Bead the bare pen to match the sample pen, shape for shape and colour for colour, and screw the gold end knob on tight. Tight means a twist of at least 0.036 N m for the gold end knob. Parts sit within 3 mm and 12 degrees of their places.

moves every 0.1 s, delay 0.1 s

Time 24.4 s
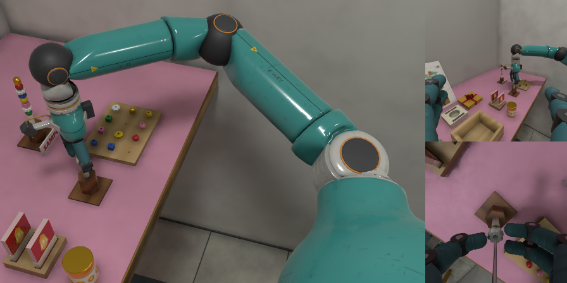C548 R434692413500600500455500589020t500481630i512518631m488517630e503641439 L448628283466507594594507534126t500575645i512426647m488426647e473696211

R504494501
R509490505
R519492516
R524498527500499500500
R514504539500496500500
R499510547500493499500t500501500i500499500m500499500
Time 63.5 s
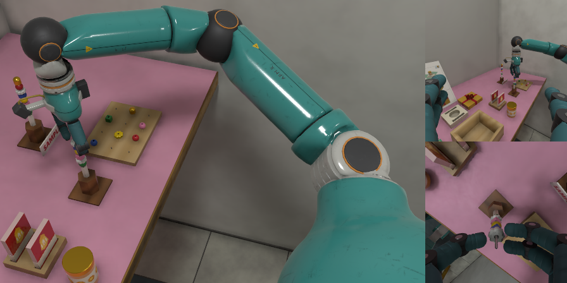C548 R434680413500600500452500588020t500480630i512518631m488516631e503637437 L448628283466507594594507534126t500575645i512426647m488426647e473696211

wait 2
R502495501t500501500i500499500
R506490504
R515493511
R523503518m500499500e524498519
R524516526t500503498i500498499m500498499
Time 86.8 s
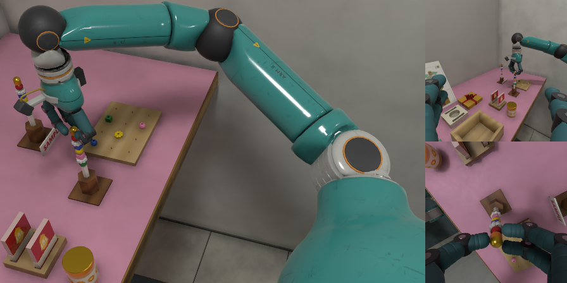C548 R434675414500600500423500564013t500484629i512515630m488514630e502636436 L448628283466507594594507534126t500575645i512426647m488426647e473696211

R500500501499445500500
R500500501500448500500
R500501501500467500500
R500500500500488500500
R500500500500498500500
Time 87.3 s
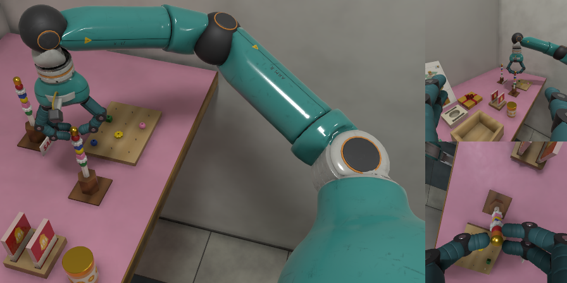C548 R434675414500600500401500489013t500484629i512515630m488514630e502638437 L448628283466507594594507534126t500575645i512426647m488426647e473696211

Rt500505500i500496500m500496500
hold
Rt500505500i500495500m500496500
Rt500499500i500500501m500495500
R500500500500504500500i500501500
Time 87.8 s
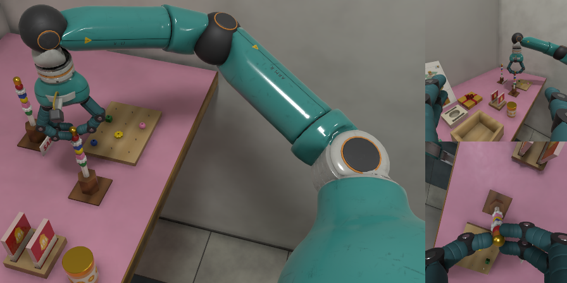C548 R435675414500600500401500488006t500488630i512512631m488510630e502638437 L448628283466507594594507534126t500575645i512426647m488426647e473696211

R500500500500522500500m500498501e503495500
R500500499500541500500t500503499i500498499m500501500
R500500499501550500500t500505497i500496498m500499498
R499500499501552500500t500506497i500494498m500497498
R499500499500553500500m500497498
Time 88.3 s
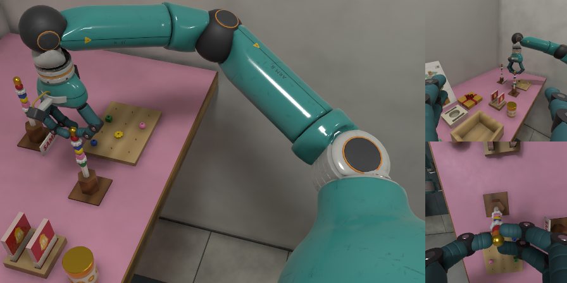C548 R435675414500600500412500547005t500488629i512512630m488508630e502636436 L448628283466507594594507534126t500575645i512426647m488426647e473696211

R499500499500553500500
R499499500501553500500i500495498e501492497
R499499500501553500500
R499500500500553500500t500505498m500499500
R499500500500553500500
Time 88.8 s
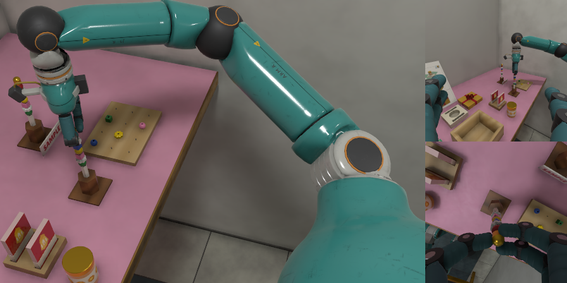C548 R434675414500600501480499598003t500489629i512511631m488507629e502634435 L448628283466507594594507534126t500575645i512426647m488426647e473696211

R499500500501552500500
R499500500501552500500
R500500501500552500500
R500500501500552500500e502492498
R500500501501553500500
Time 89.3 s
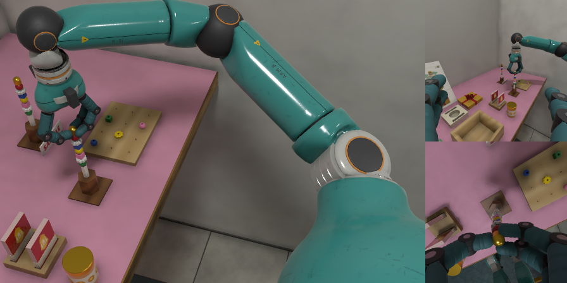C548 R434675414500600500577500564003t500489629i512511631m488507630e503633435 L448628283466507594594507534126t500575645i512426647m488426647e473696211

R499500501501553500500
R500500501500553500500i500494497
R500500501500552500500
R500500501501552500500
R500500501501552500500
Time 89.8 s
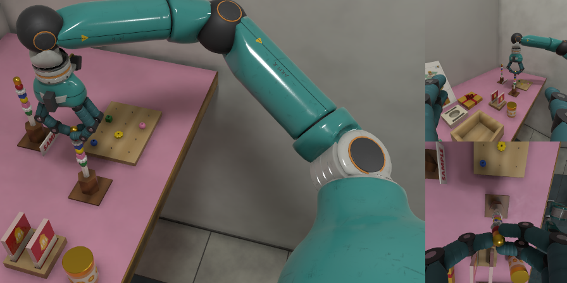C548 R434675414500600500596500472003t500489629i512511631m488507630e504630434 L448628283466507594594507534126t500575645i512426647m488426647e473696211

R501500501500553500500e502493498
R501500501500553500500
R501499501501553500500
R501500500501553500500
R501500500500552500500
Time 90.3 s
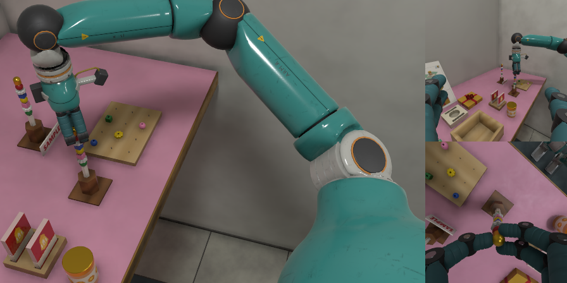C548 R434675415500600500529500404003t500489629i512511631m488507630e505627433 L448628283466507594594507534126t500575645i512426647m488426647e473696211

R501500500500552500500e502493498
R501500500501553500500
R501500499501552500500
R501500499500553500500
R500500499500549500500
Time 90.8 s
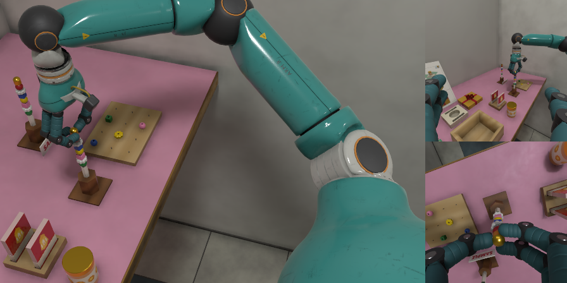C548 R434675414500600500437500422003t500489629i512511631m488507630e506624432 L448628283466507594594507534126t500575645i512426647m488426647e473696211

R500500500501531500500
hold
R500500500500502500500
hold
hold
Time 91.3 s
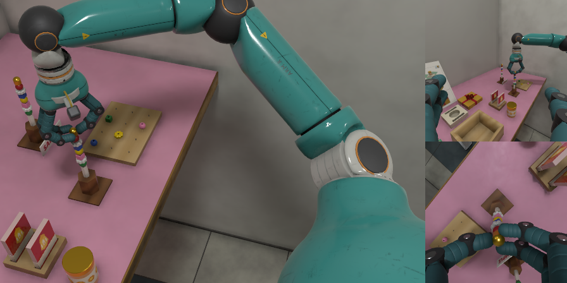C548 R434675414500600500413500451003t500489629i512511631m488507630e506623432 L448628283466507594594507534126t500575645i512426647m488426647e473696211

Rt500503498i500495497m500499500
Rt500501499i500498499m500499500
Rt500499500i500501500m500501500
Rt500498500i500502500m500503500
Rt500497500i500503500m500504500
Rt500497500i500503500m500504500
Ri500503500
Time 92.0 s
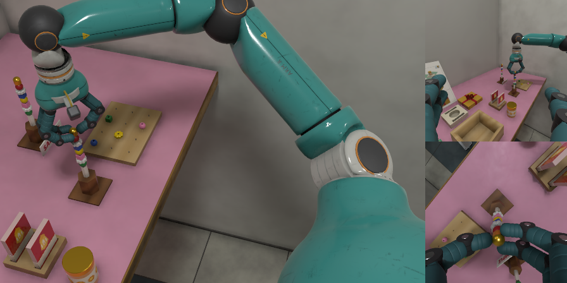C548 R434675414500600500413500451007t500487630i512513631m488509630e506623432 L448628283466507594594507534126t500575645i512426647m488426647e473696211

Rm500502500
R500500500500496500500i500500499m500503501
R500500500499477500500i500499500e499499499
R500500501499456500500i500499500
R499499501500446500500
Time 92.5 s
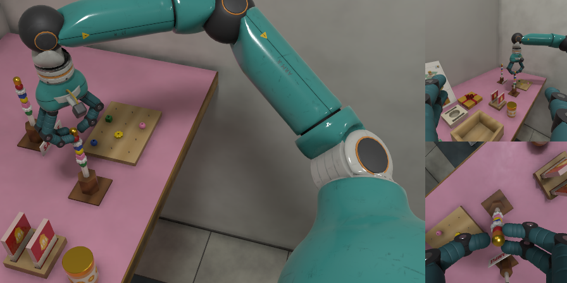C548 R434675414500600500421500439013t500485629i512515631m488513630e506623432 L448628283466507594594507534126t500575645i512426647m488426647e473696211

R499500501500444500500m500501500
R499500500499443500500
R499500500499444500500
R499500500499444500500
R499501500500444500500e499504501
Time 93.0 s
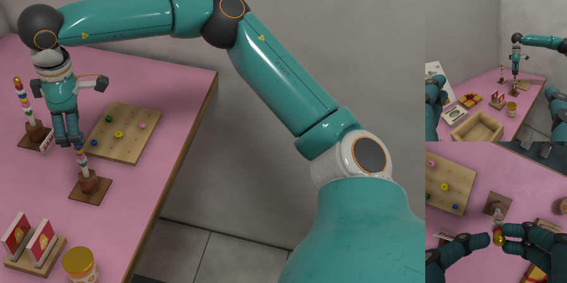C548 R434675415500600500522500402013t500484630i512515631m488514631e505627433 L448628283466507594594507534126t500575645i512426647m488426647e473696211

R499500499500444500500
R499500499499444500500
R499500499499444500500
R500500500499444500500
R500500499499443500500e500503501
